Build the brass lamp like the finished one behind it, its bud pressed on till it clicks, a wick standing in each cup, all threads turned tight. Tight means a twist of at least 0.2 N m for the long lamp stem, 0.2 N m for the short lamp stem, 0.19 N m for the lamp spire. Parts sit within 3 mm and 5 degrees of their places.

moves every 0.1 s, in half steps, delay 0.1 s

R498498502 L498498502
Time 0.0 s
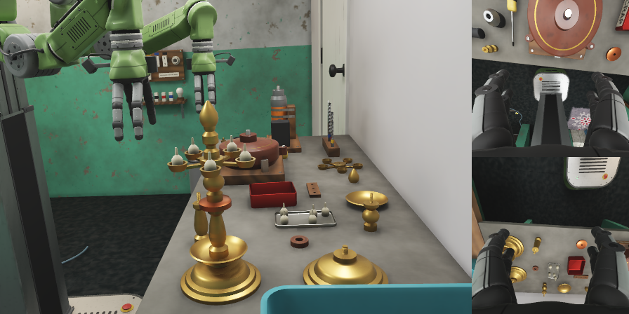C516 R448540458500600500498500600126t518426647i518574647m482574647r482426647e385503495 L476546558500600500502500400126t518574647i518426647m482426647r482574647e406499586

R498492502 L498492502
R498480502e500482500 L498480502e502482500
R498464502e500466500 L498464502e502466500
R498452502e502456498 L498452502e502456500
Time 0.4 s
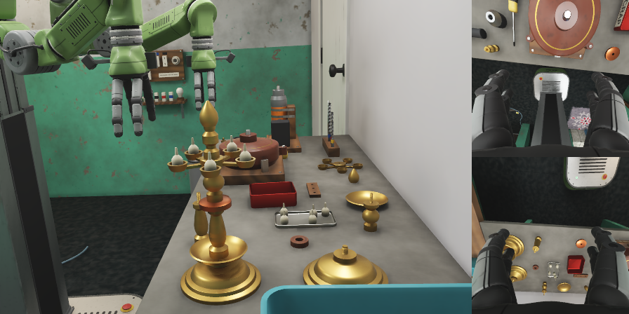C516 R448537458500600500498500600126t518426647i518574647m482574647r482426647e385502495 L476543558500600500502500400126t518574647i518426647m482426647r482574647e406497586

R498450502e502454498 L498450502e502454500
R498454502e500456500 L498456502e502456500
R498466502e500466500 L498468502e500464500
R498484502e500484500 L498484502e500480500
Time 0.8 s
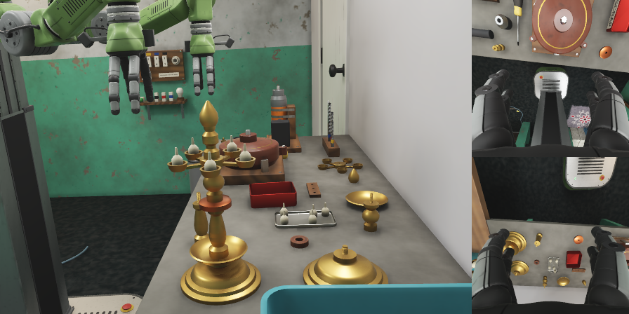C516 R448527458500600500498500600126t518426647i518574647m482574647r482426647e385492495 L476533558500600500502500400126t518574647i518426647m482426647r482574647e406487586

hold
hold
hold
hold
R500492482
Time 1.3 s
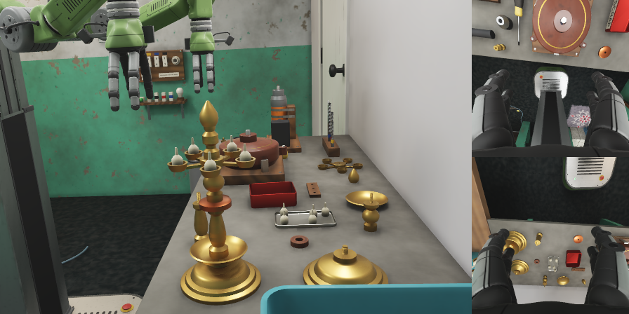C516 R448526458500600500498500600126t518426647i518574647m482574647r482426647e385490495 L476532558500600500502500400126t518574647i518426647m482426647r482574647e406485586

R502486458
R507480436
R508476420
R510470412
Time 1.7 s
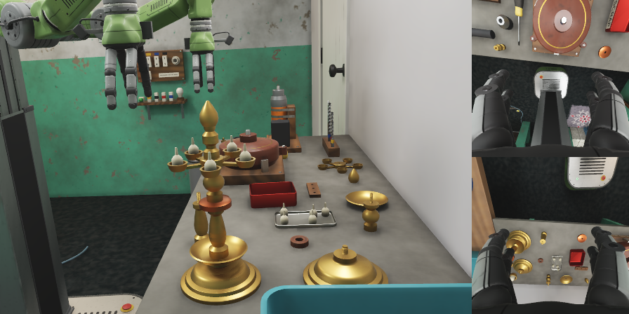C516 R449524450500600501498499600126t518426647i518574647m482574647r482426647e389487491 L476532558500600500502500400126t518574647i518426647m482426647r482574647e406485586

R509468414
R507464426
R504464440
R501472455
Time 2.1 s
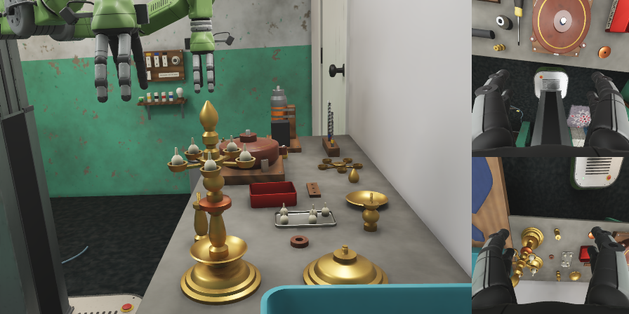C516 R451518431500600501498499600126t518426647i518574647m482574647r482426647e397480480 L476532557500600500502500400126t518574647i518426647m482426647r482574647e405485586

R500480471
R500488488
hold
hold
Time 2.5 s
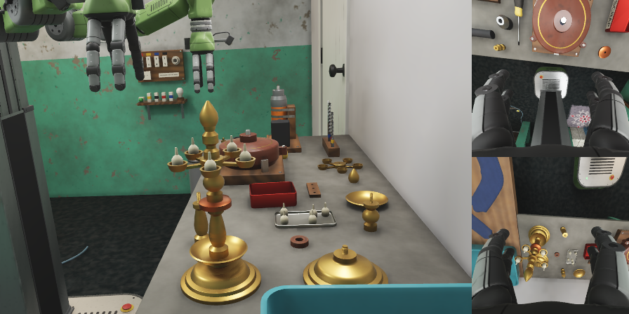C516 R452513424500600500498500600126t518426647i518574647m482574647r482426647e400476475 L476532558500600500502500400126t518574647i518426647m482426647r482574647e405485586

hold
hold
hold
R495496503
hold
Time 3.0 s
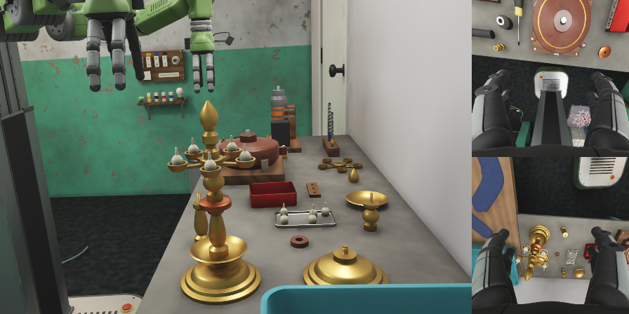C516 R452513424500600500498500600126t518426647i518574647m482574647r482426647e400477475 L476532558500600500502500400126t518574647i518426647m482426647r482574647e405485586

hold
hold
B502499499
B507495497
B514489493
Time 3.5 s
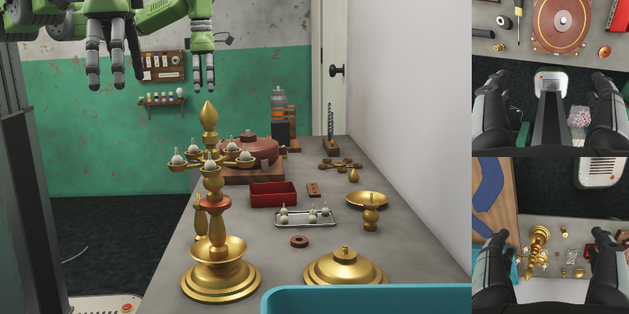C516 R451513424500600500498500600126t518426647i518574647m482574647r482426647e400477475 L476532558500600500502500400126t518574647i518426647m482426647r482574647e406485586

R502502498 B521484489
R505504495500500500500 B527479485
B534473481
B539468478
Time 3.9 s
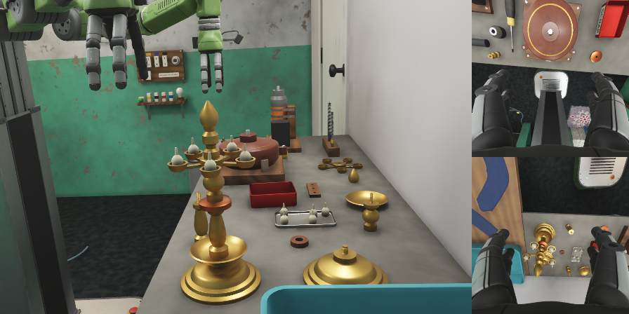C516 R455513415500600500501500600126t518426647i518574647m482574647r482426647e406477467 L484532548500600500499500400126t518574647i518426647m482426647r482574647e416485578

B544465476
R498502498 B547463475
B550461473
B552459471
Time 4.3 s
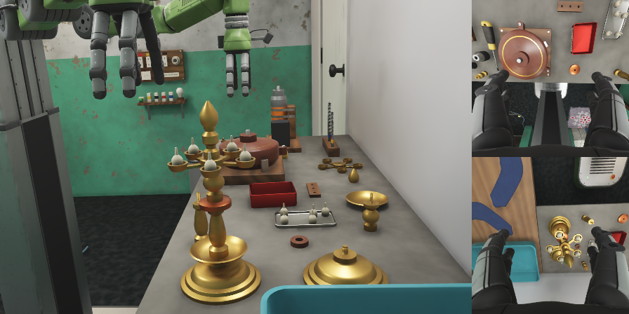C516 R465513393500600500508500600126t518426647i518574647m482574647r482426647e419477449 L503532523500600500492500400126t518574647i518426647m482426647r482574647e436485559

B554457471
B554457471
B553458471
B550460472
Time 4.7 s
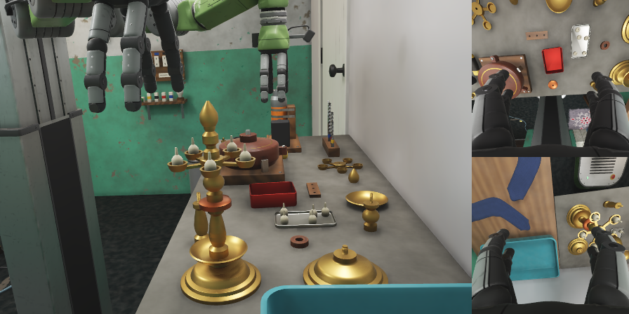C516 R474513365500600500517500599126t518426647i518574647m482574647r482426647e433477425 L523532492500600500483500401126t518574647i518426647m482426647r482574647e460485533

B548462474
B544465476
B540469478
B534473481
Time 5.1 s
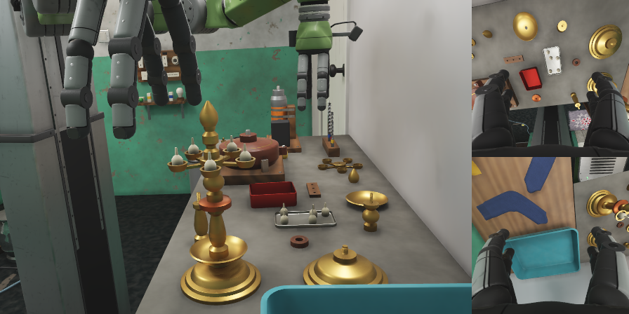C516 R480514339500600500525500597126t518426647i518574647m482574647r482426647e444477402 L540532461500600500475500403126t518574647i518426647m482426647r482574647e479485508

B529477485
B522483489
B515488492
B508494495
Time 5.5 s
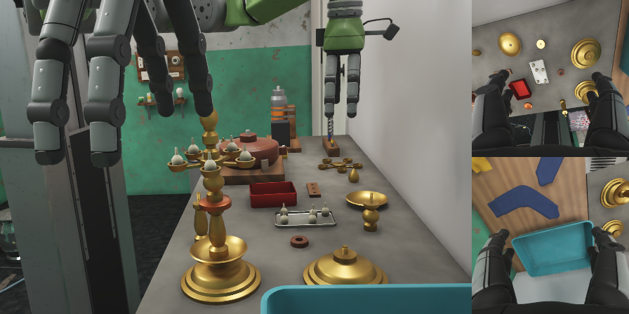C516 R483514322500600500530500596126t518426647i518574647m482574647r482426647e449477388 L548532442500600501471500404126t518574647i518426647m482426647r482574647e490485492

hold
hold
hold
hold
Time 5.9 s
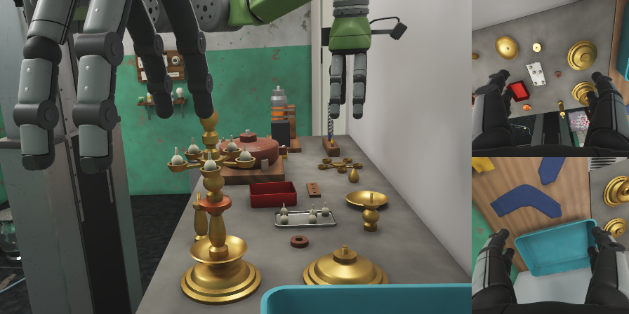C516 R483513321500600500530500595126t518426647i518574647m482574647r482426647e450477386 L549532439500600500470500405126t518574647i518426647m482426647r482574647e492485489

hold
hold
hold
hold
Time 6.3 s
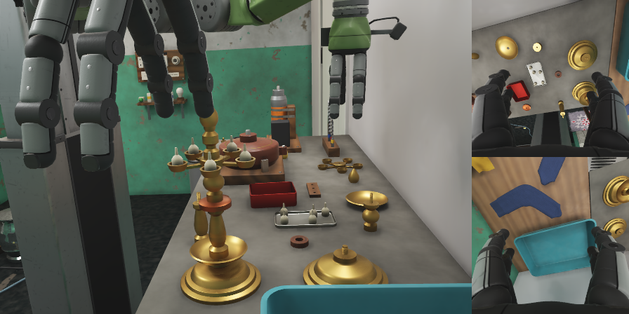C516 R483513320500600500530500595126t518426647i518574647m482574647r482426647e450477386 L549532439500600500470500405126t518574647i518426647m482426647r482574647e492485489

hold
L503516523498492500500t500497500i500503500m500503500r500497500
L510540543498482500500t500492500i500509500m500509500r500491500
L514560560500468500500t500488500i500512500m500512500r500488500
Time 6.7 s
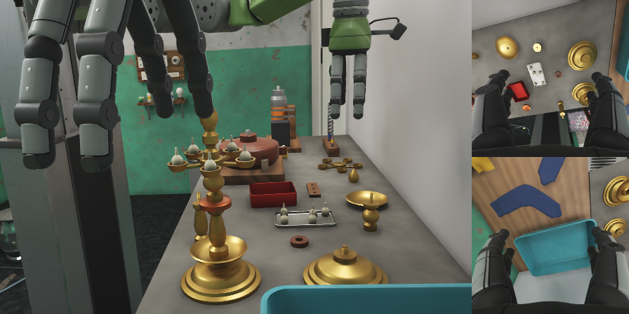C516 R483513321500600500530500595126t518426647i518574647m482574647r482426647e450477386 L550533440500600500472500404126t518573647i518427647m482427647r482573647e492486490

L519570569500458500500t500489500i500511500m500511500r500489500
L520574573500452500500t500492500i500504500m500504500r500496500
L519576577500448498500i500504500m500504500r500496500
L519574579500446498500t500494502i500519501m500519501r500481501
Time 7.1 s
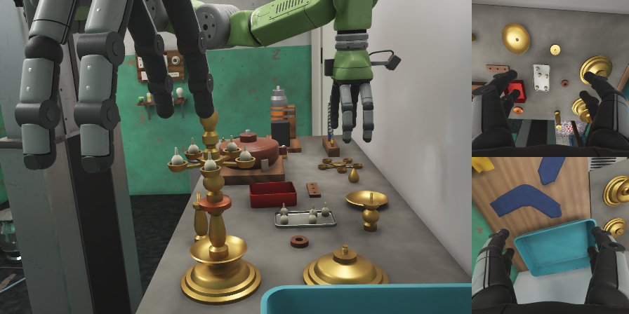C516 R483513320500600500530500595126t518426647i518574647m482574647r482426647e450477386 L554548454499600499501499400105t518560647i518439647m482439647r482561647e490495497

L521572578500444500500t500505500i500501500m500501500r500499500
L530570573500444500500t500500499i500499499m500499499r500501499
L540570567500446498500
L547570559500452498500i500497499m500497499r500503499
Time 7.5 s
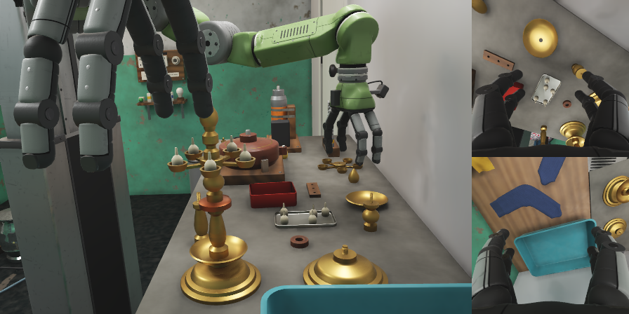C516 R483513321500600500530500595126t518426647i518574647m482574647r482426647e450477386 L559564471499600499542500409099t518560647i518445647m482445647r482555647e489503502

L549568549500458498500
L538562534500468498500
L522558521500478498500
L510546512500490498500
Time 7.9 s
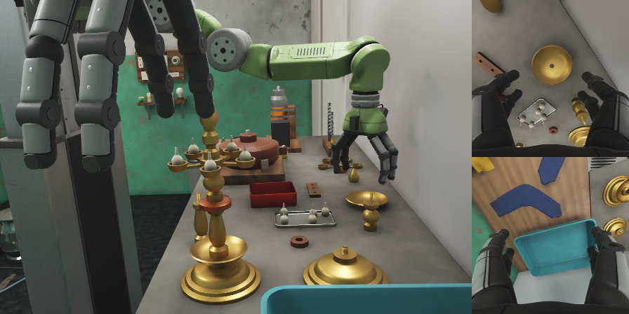C516 R483513320500600500530500595126t518426647i518574647m482574647r482426647e450477386 L569580481499600499569500427099t518558646i518442646m482442646r482558646e496507504

L503532505
L500520502500500498500
L500510502
L500504500
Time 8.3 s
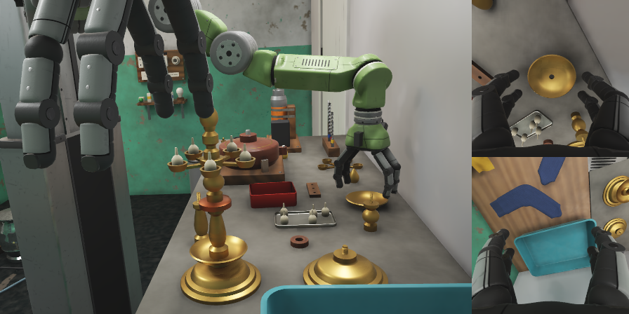C516 R483513321500600500530500595126t518426647i518574647m482574647r482426647e450477386 L571588482500600500572500431099t518558646i518442646m482442646r482558646e498509503

L500500500500500500500
hold
hold
hold
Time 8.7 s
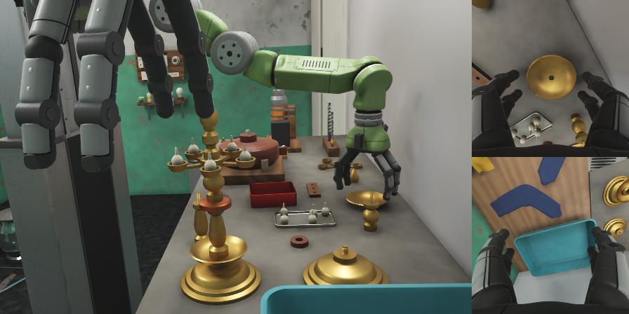C516 R483513321500600500530500595126t518426647i518574647m482574647r482426647e450477386 L571588482500600500572500431099t518558646i518442646m482442646r482558646e498509503

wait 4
L497498504
hold
hold
hold
L500510500
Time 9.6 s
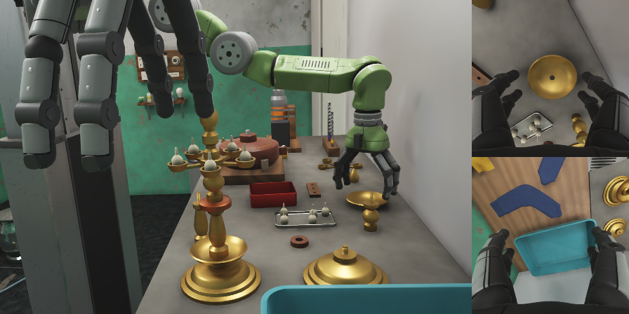C516 R483513321500600500530500595126t518426647i518574647m482574647r482426647e450477386 L571588483500600500572500431099t518558646i518442646m482442646r482558646e498509503

L501522496
L498526498
L500522500
L498514502
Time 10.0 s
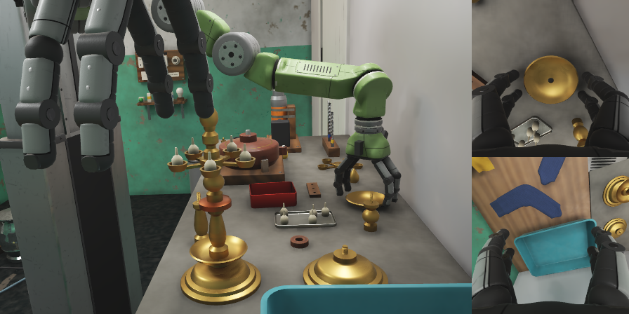C516 R483513320500600500530500595126t518426647i518574647m482574647r482426647e450477386 L571593482500600500572500431099t518558646i518442646m482442646r482558646e499509503

hold
hold
hold
Lt500496500i500503500m500503500r500497500
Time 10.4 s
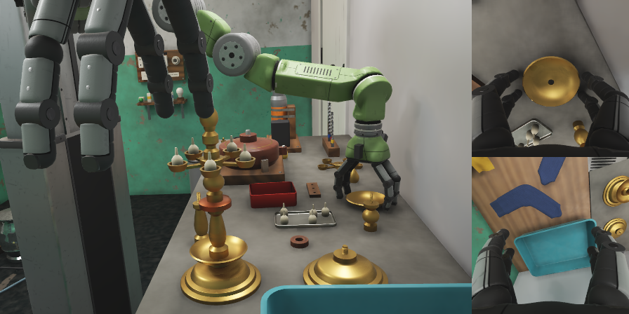C516 R483513321500600500530500595126t518426647i518574647m482574647r482426647e450477386 L571594482500600500572500431099t518558646i518442646m482442646r482558646e500510503

L500500502t500490500i500509500m500509500r500491500
Lt500487500i500513500m500513500r500487500
Li500511500m500511500r500489500
Lt500506500i500501500m500501500r500500501
Lt500502501i500507501m500505501r500494501
